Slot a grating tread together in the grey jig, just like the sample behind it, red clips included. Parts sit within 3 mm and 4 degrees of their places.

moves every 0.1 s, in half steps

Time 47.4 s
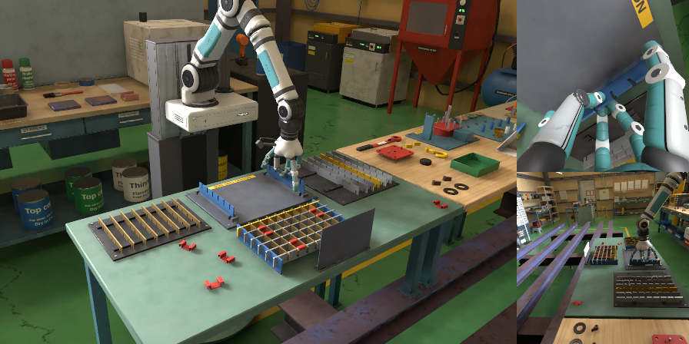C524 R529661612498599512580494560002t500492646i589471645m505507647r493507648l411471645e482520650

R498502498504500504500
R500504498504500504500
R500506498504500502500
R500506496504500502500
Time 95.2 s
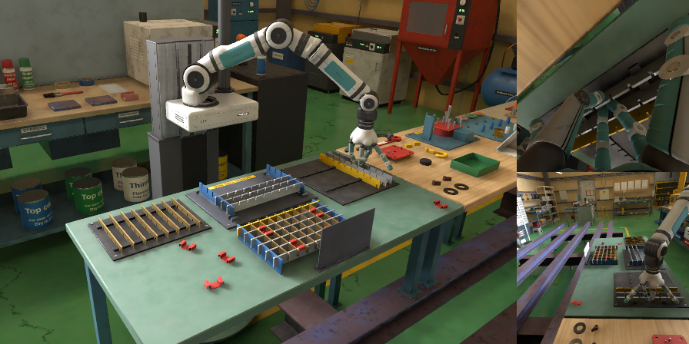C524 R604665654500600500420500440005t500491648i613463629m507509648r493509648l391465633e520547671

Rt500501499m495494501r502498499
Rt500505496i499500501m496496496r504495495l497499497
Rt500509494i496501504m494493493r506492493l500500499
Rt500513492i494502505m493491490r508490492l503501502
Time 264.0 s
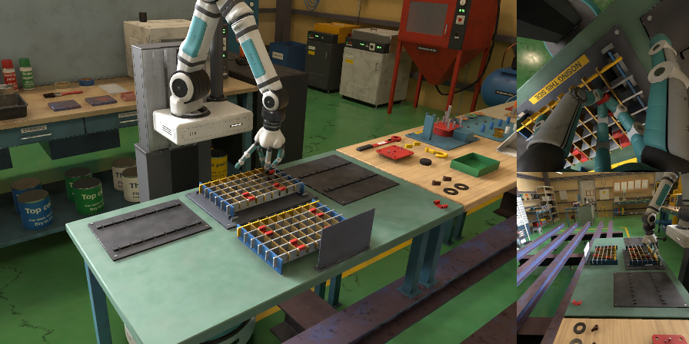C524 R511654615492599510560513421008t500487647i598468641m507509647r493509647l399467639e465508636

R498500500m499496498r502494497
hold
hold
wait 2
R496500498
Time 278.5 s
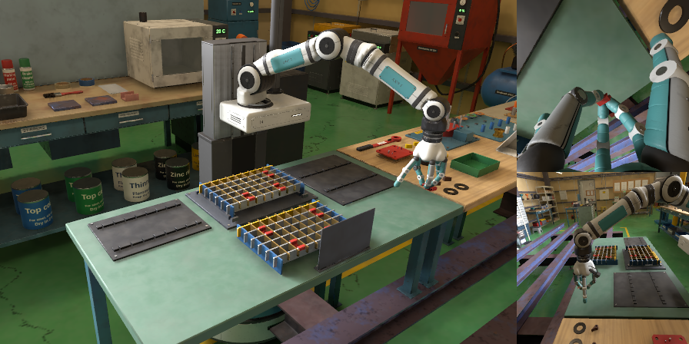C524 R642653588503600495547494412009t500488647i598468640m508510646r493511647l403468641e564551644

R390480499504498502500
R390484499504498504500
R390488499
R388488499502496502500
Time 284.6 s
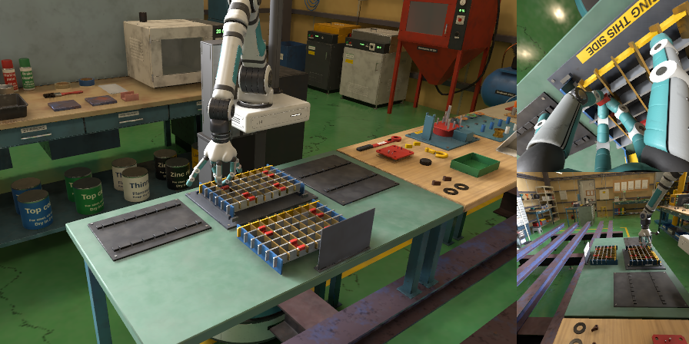C524 R472657586498600504559505419009t500488647i598468640m508511647r493511647l403468641e488515646

R496506504488500491500
R498506504488500491500
R498504504490500492500
hold
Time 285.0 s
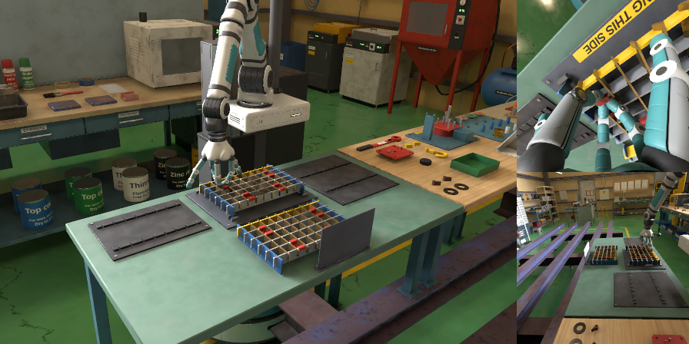C524 R472658587504600495559494419009t500488647i598468640m508511647r494511646l403468641e486514648

hold
Rt501504498r500497499
R500500500i501499499l498499499
Ri502499499l497499498
Rt500503498m499498498r500498499l498499499
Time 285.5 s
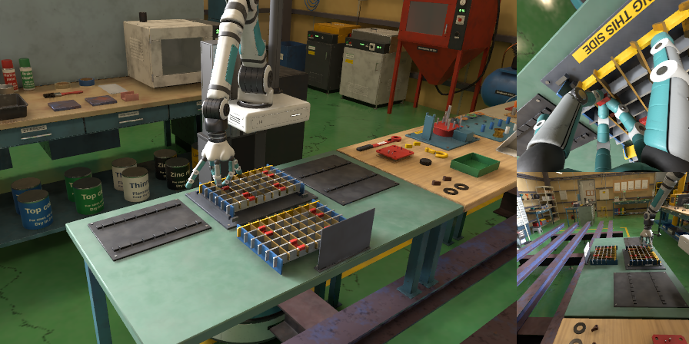C524 R472658587505600495559493419009t500488647i599468640m508511647r494511646l401468640e486514648

Rt500501500i500501500m500499500r500499500l501500500
Rt500499500i498501501m500501500r500501500l502501501
Rm500501500r499501500
Rm501501500
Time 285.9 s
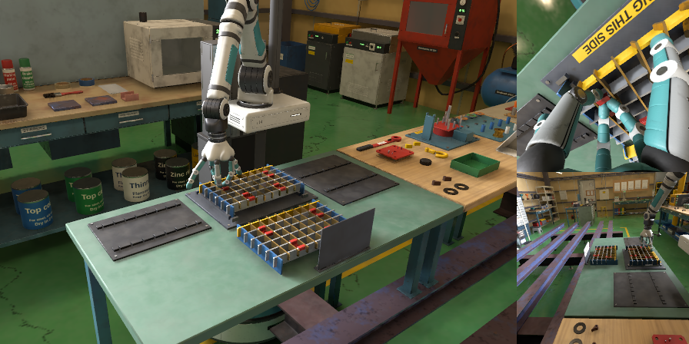C524 R472658586504600495559493419011t500487647i598469640m509512647r494512646l402468641e486514648

Rt500499500m501501500r498501500
Rt500497500m502502500r497503500
hold
Rr496503501
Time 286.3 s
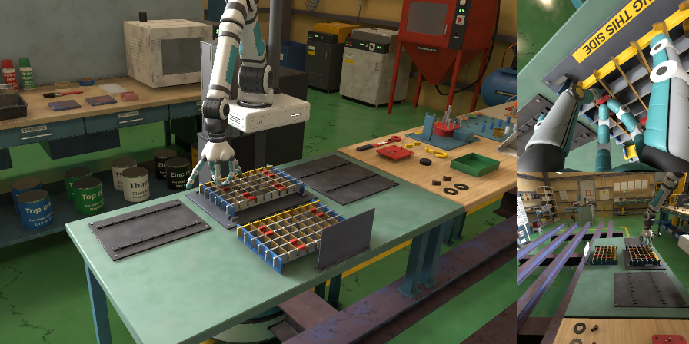C524 R472659587504600495559493419015t500484647i598469640m509513646r494513645l402468641e486514647

Rr496503502
R500496500m502502501r495503502
R500488500
R500476500500500502500t500501500r495503502
R500454502502500502500
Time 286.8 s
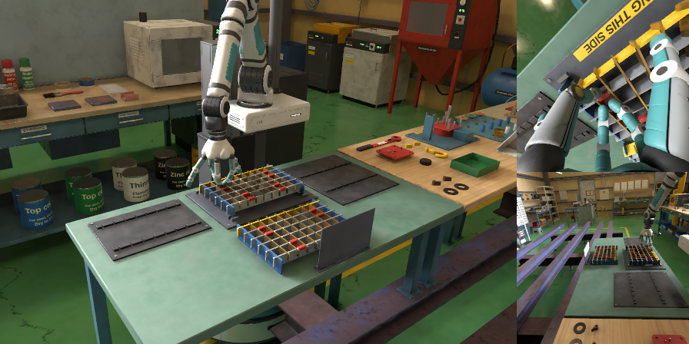C524 R472656586504600495559494419019t500484647i598469640m511514647r490515647l402468641e487513649

R500430502504500502500t500498500i505498496m501501500r499501500l495498497
R500416502504500504500t500494500i510497493m502503500r498502500l490497493
R500416502504500504500t500491500i511496492m504506500r496505500l489496491
R500428502504500504500t500489500i509497493m505508500r494507500l491497492
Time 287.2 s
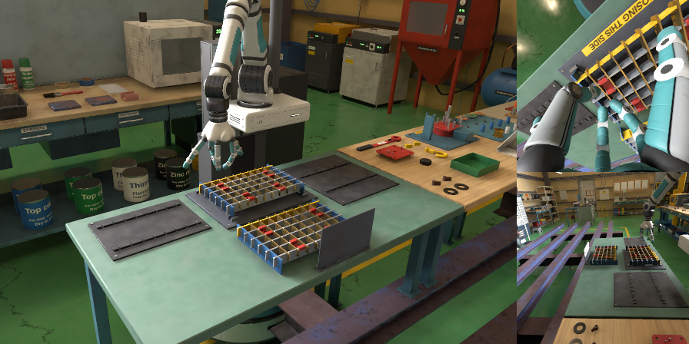C524 R472642587502600497559497419024t500480647i605466636m512516647r488517647l396466637e491508660

R500446500504500504500t500490500i506498495m506508500r494508500l494498495
R500468500r496505500l496499497
R500484500502500500500i502499498
Rl499500499
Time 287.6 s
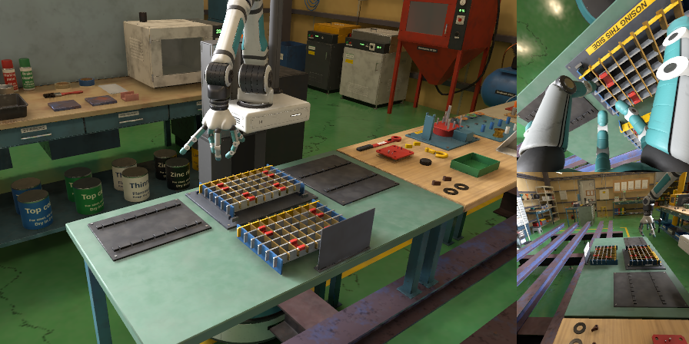C524 R472631587500600500559500419045t500469647i612464630m518524647r482524647l388464630e492506665

hold
hold
hold
hold
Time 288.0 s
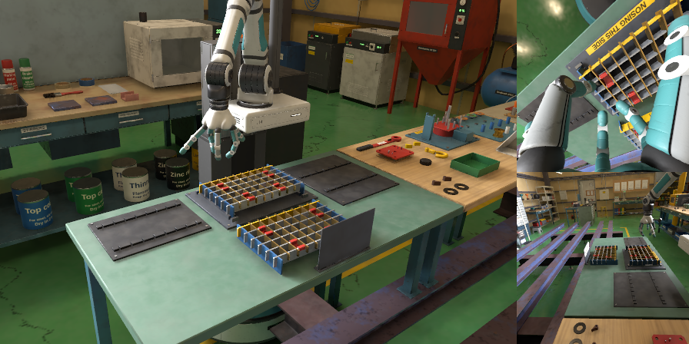C524 R472631587500600500559500419046t500469647i612463629m518525647r482525647l387464629e492506665

hold
hold
hold
hold
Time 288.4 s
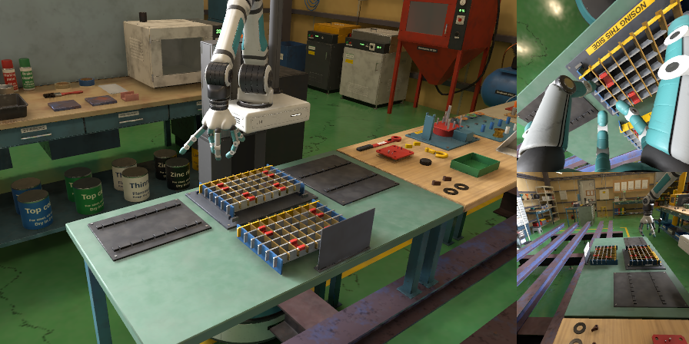C524 R472631587500600500559500419046t500469647i612463629m518525647r482525647l387464629e492506665

done
